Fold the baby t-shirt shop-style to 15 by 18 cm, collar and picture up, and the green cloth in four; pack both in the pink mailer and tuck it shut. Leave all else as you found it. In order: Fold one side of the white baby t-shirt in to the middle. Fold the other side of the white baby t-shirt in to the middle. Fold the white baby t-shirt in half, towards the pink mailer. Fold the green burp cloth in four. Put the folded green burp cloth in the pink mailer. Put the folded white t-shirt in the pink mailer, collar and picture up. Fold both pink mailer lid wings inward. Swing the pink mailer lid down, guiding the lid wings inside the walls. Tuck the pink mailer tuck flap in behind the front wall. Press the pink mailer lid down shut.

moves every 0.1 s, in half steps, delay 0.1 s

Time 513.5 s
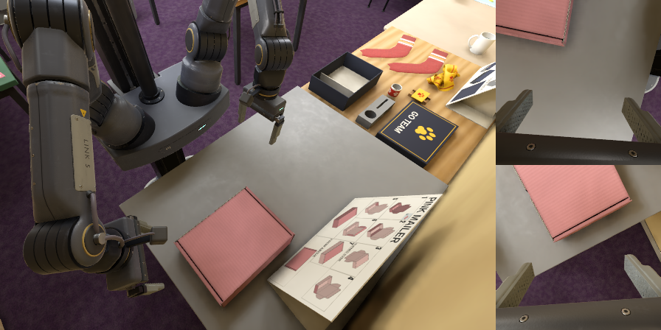C556 R454641286517597516531510406110e431552347 L510644376487598488426499568109e504542446

done
